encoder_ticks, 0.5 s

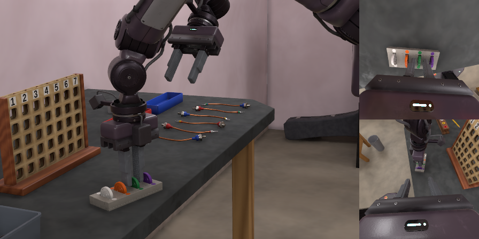R joints 101 18 -94 94 -42 17 -93, 476 170 210, 0 71 -71, 100 0 0, 48. L joints -50 136 22 100 -48 21 124, 486 351 36, 0 0 -100, -22 -97 0, 20. Torso joints 680. Camera -172 1236 439, 51 -82 -25, -86 -52 -3
3199,2254,973,3117,1568,2245,994,48,1474,3596,2296,3183,1502,2285,3458,20,680

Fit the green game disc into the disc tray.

3199,2254,973,3118,1568,2245,994,48,1508,3594,2295,3194,1480,2301,3456,20,680
